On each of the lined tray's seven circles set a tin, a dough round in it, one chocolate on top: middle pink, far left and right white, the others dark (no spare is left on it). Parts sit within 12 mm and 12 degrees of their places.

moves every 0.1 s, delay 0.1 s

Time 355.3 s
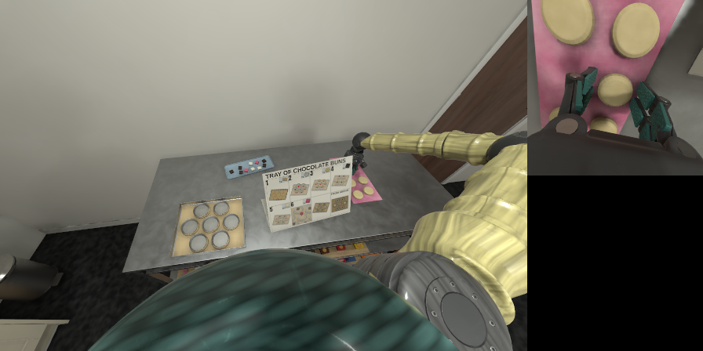C551 R622699421500600500401500485066e656574326 E480550

R502501500
R501501499
hold
hold
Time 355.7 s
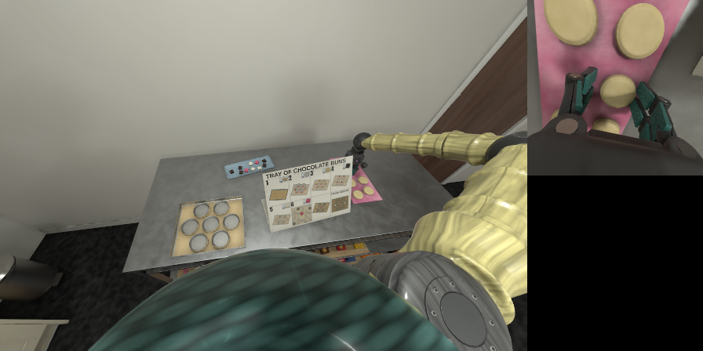C551 R624700421500600500401500485066e657574326 E480550

R499500499500500500478
hold
hold
hold
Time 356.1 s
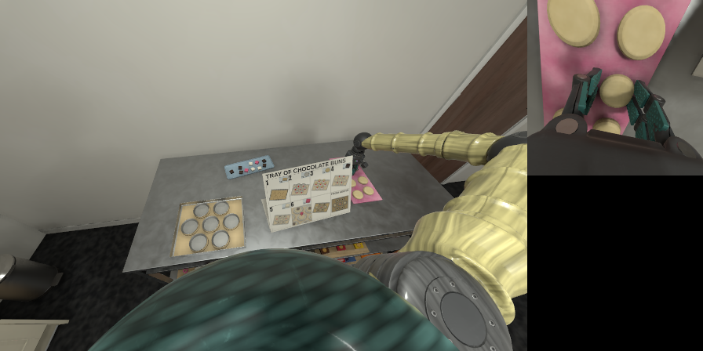C551 R624699421500600500401500484045e657574326 E480550

hold
hold
R498501499
R498491499
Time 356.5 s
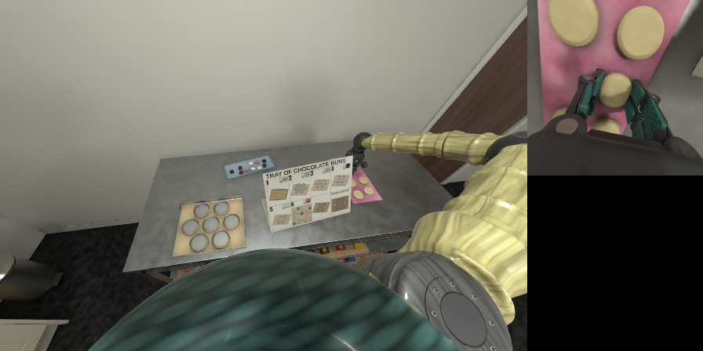C551 R624699421500600500401500484045e657574326 E480550

R498477500500500500500
R495459504
R488449508
R471458517e493494511
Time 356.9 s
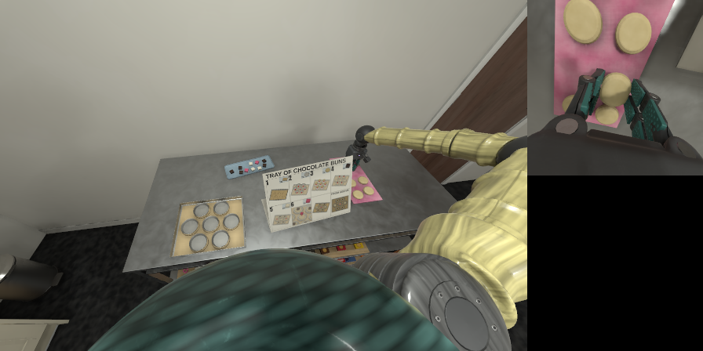C551 R622687422500600500401500484044e659573322 E480550

R453476523
R438490516
R432496503
R432498490
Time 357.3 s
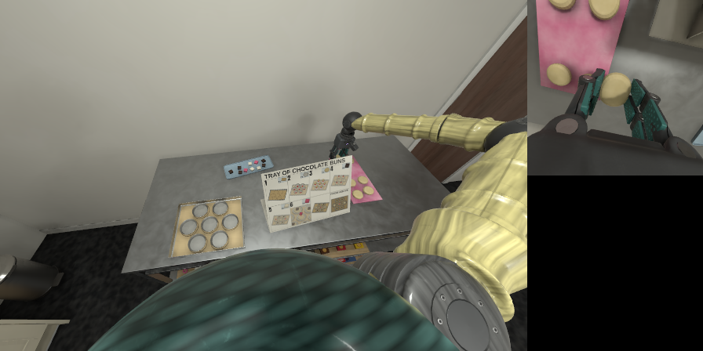C551 R600678428500600500401500484044e651568329 E480550

R433498485
R433499483
R433500483
R435501482e480499520
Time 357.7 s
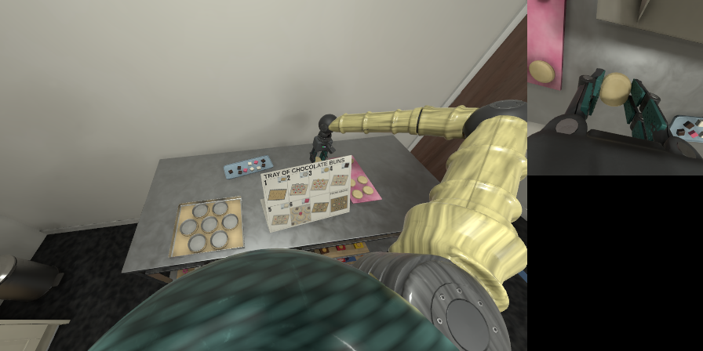C551 R572677423501600500401501484044e641564341 E480550

R437501482499501501500e479500520
R439501482e475499522
R440501484e472498523
R442503484
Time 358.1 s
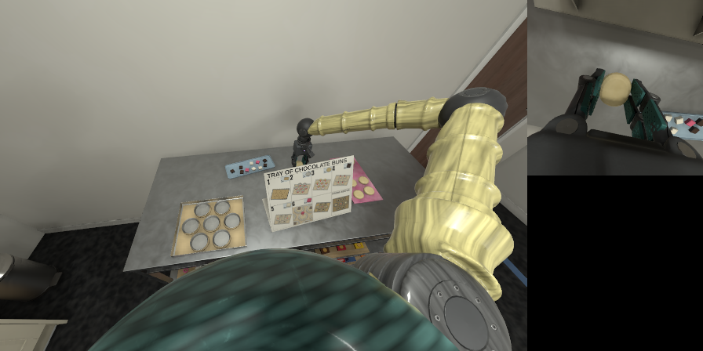C550 R548676417501600500401501485044e635561354 E480550

R443503485
R440501484
R436499483
R433498481
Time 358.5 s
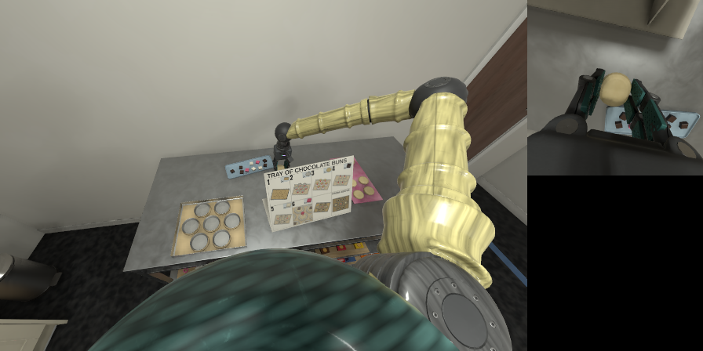C550 R521678410500600499401500485044e617560364 E480550

R434498480e453500522
R436499480e453502520
R440500479e451502518
R441500477e449501516
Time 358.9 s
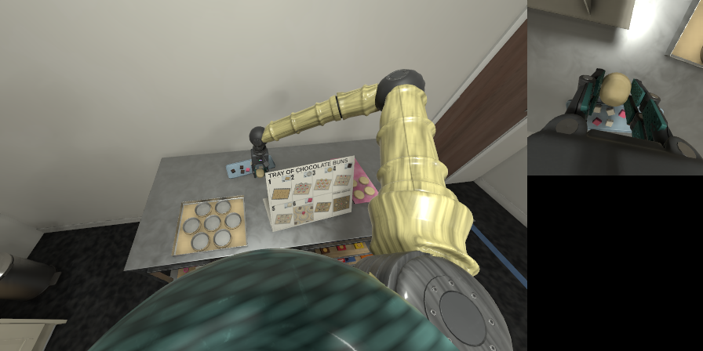C550 R495677402501600500401501485044e598559375 E480550

R439499474e448502514
R440499471
R441499468
R444500466
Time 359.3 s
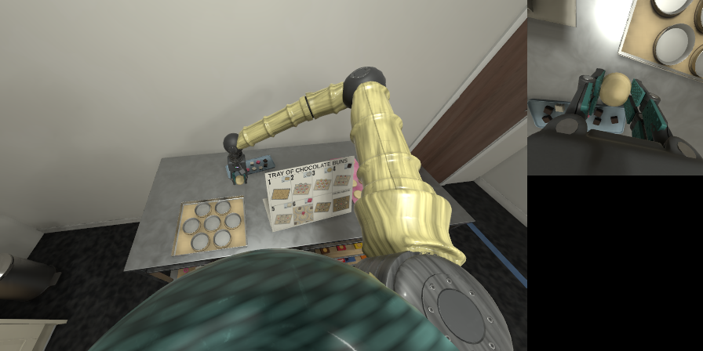C550 R469677390501600500401501485044e575559381 E480550

R446500465
R445501463
R445502462e447508500
R448508463
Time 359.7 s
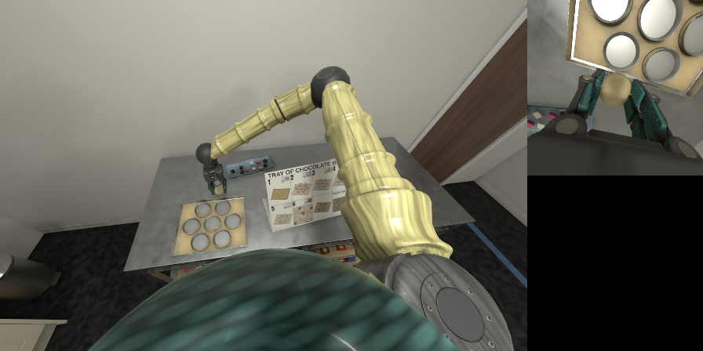C550 R444678375501600500401501485044e551559383 E480550

R451513466
R464516475
R478518484
R490513493500501501500
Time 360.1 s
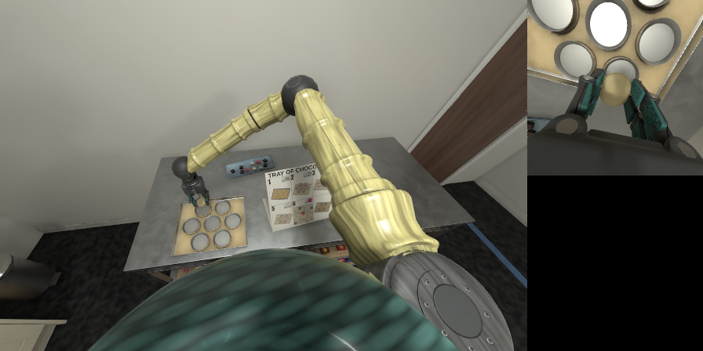C550 R426684362501600500401501485044e530565382 E480550

hold
hold
hold
hold
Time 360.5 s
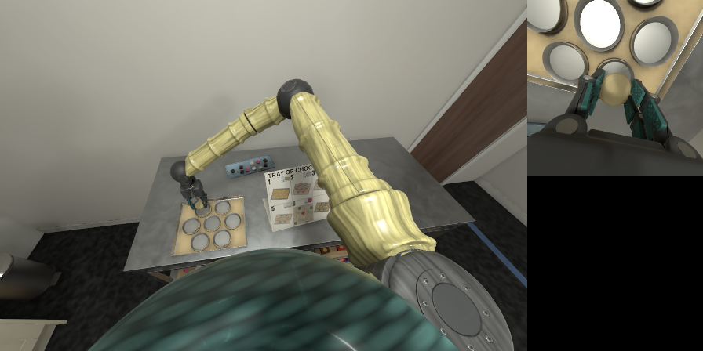C550 R424686361500600500401500486044e526567381 E480550

hold
hold
R501499500
hold
hold
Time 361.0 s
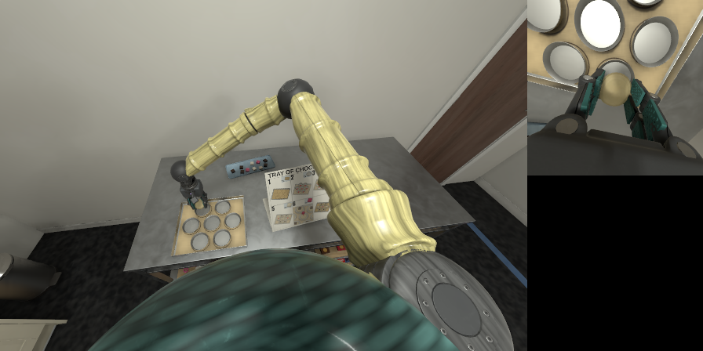C550 R425686361500600500401500486044e526567381 E480550

hold
R500512501
R500524501
R501524501
R500516501
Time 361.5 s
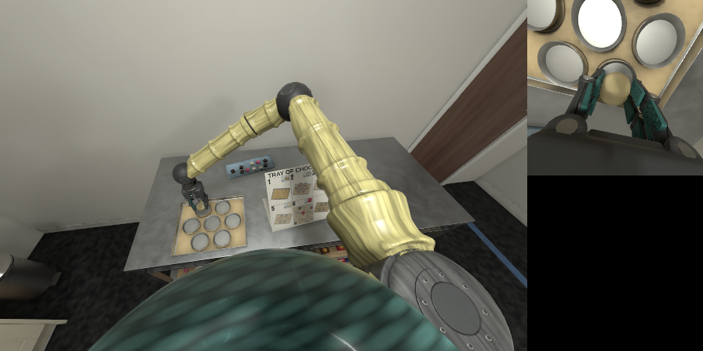C550 R425691361500600500401500486044e525570381 E480550

R500508500
hold
hold
hold
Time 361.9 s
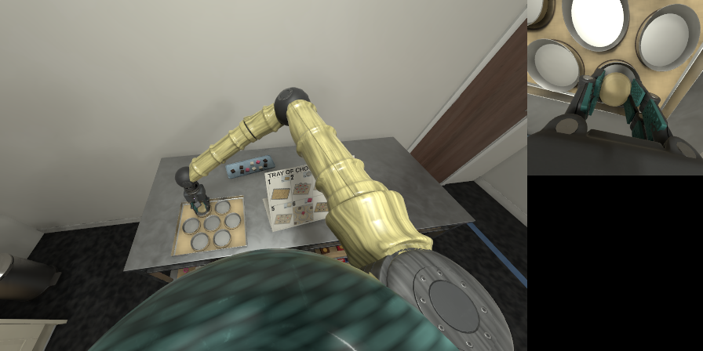C550 R425695362500600500401500486044e525573381 E480550

hold
R500500500500500500518
hold
hold
hold
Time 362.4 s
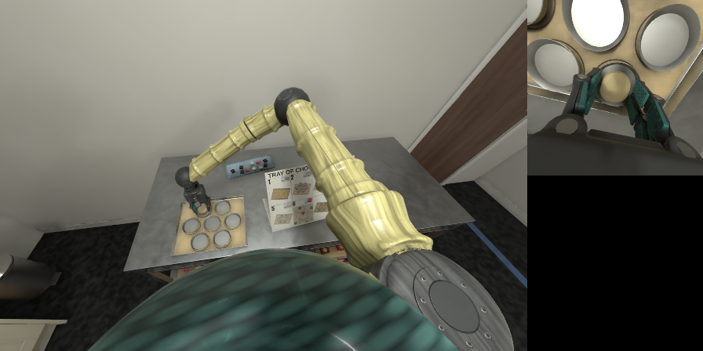C550 R425695362500600500401500486062e525573381 E480550

R501493500
R502481501
R509470507
R522464517
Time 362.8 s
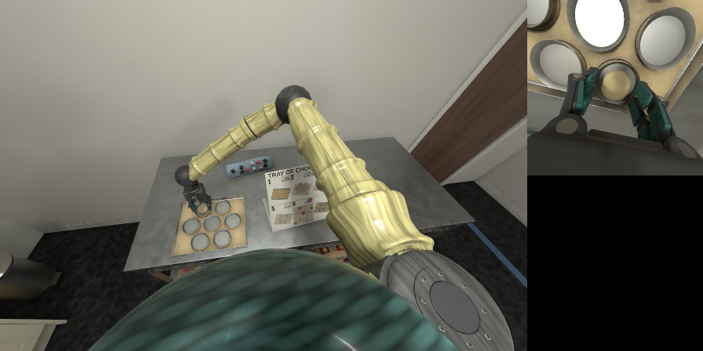C550 R426692362500600500401500486062e526570381 E480550

R535466527e545479505
R544477535
R550489538
R552496539500499499500
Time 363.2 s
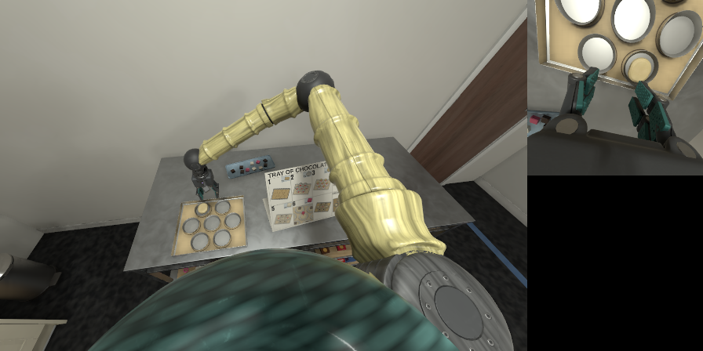C550 R439678373500600500401500486062e543561383 E480550

R552498537
R554499535
R557500532
R558500529e552500492
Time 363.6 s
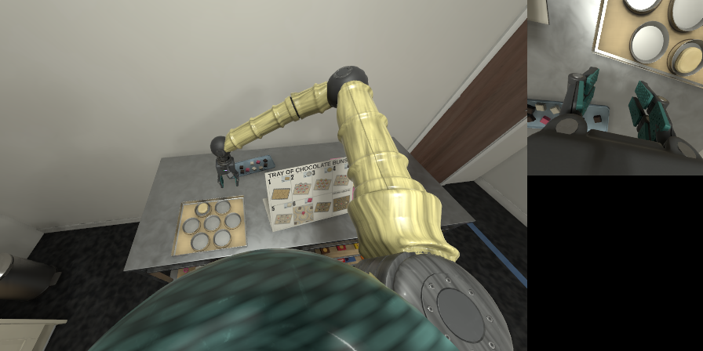C550 R462677389500600500401500485062e566559383 E480550

R560500526e554501489
R560500523e554499486
R561500521e552499484
R562499519e550499482
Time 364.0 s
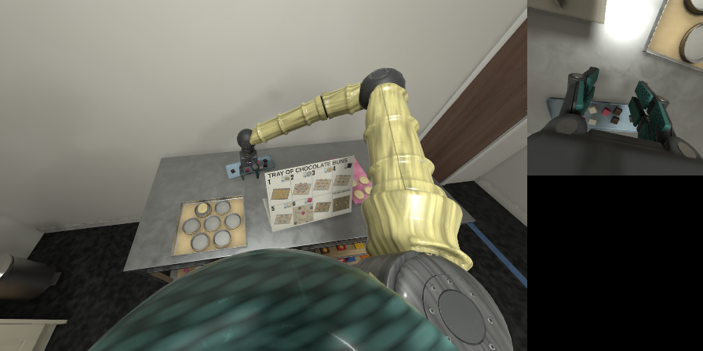C550 R488677400500600500401500485062e589559378 E480550

R562499517e551499479
R563500517e550502477
R563500517
R562499517
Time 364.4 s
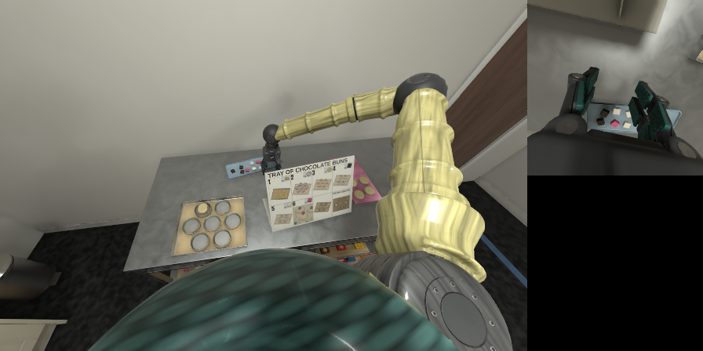C550 R515677408500600500401500485062e612559369 E480550

R562499517
R562500517
R562499517
R562499517
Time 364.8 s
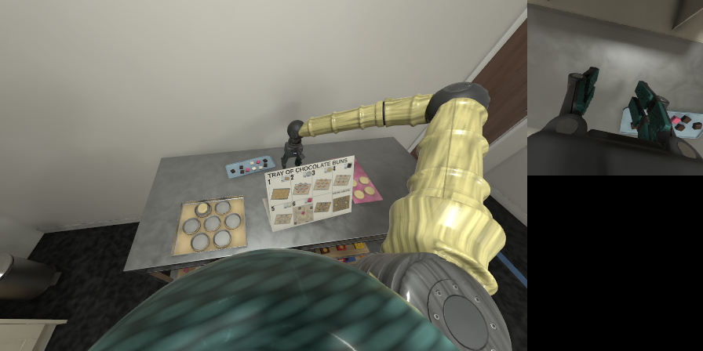C550 R543677416500600500401500485062e630561358 E480550

R562499517501500499500e532509473
R562500517
R562500516
R562499517
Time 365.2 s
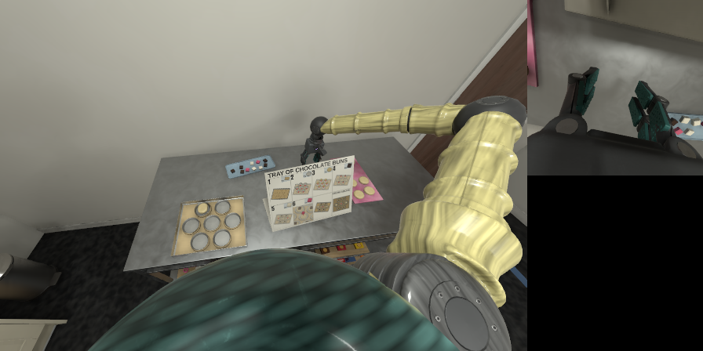C550 R570677423500600500401500485062e644564346 E480550

R562499516
R562499514
R563499508
R563499499
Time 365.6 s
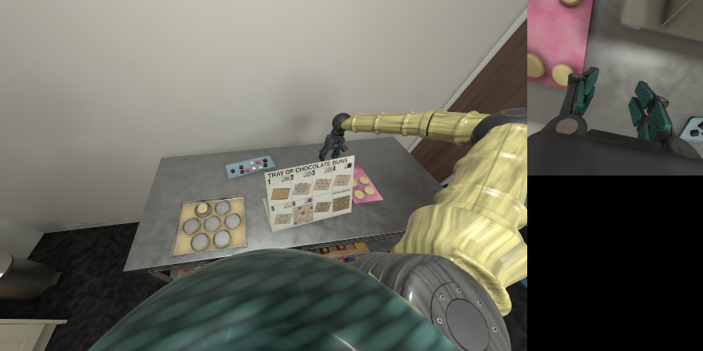C550 R597677430500600500401500485062e652566337 E480550

R556499482
R544500462
R530505449
R519513445
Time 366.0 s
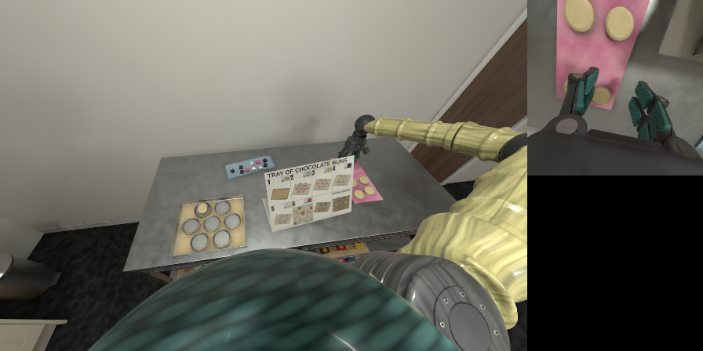C550 R621677423500600500401500485062e664572320 E480550

R510520454
R504523470
R499517485
R496506494
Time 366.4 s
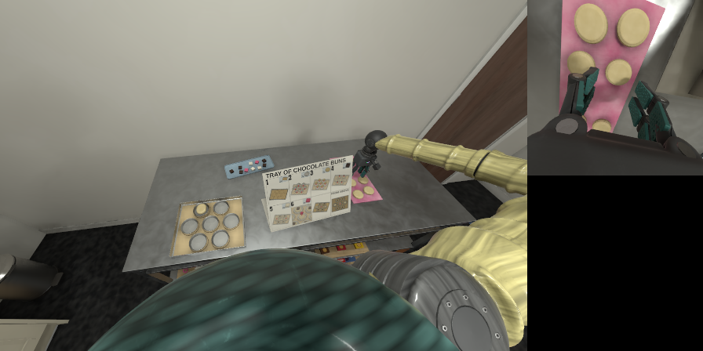C551 R625686404500600501401500485062e669580302 E480550

hold
R495498497500499500500
hold
hold
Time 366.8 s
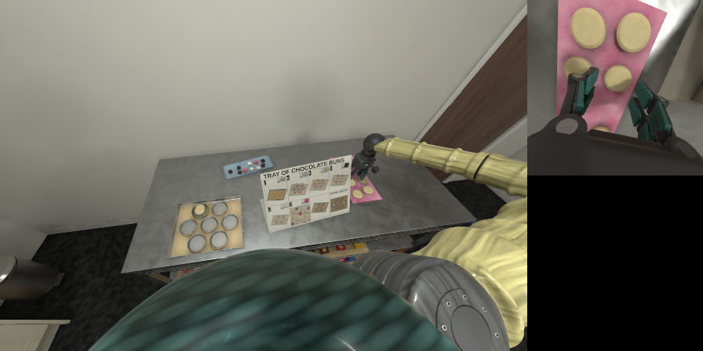C551 R622688401500600500401500485062e666581299 E480550

R495511497499500499504
R494524494
R496526495
R498520498
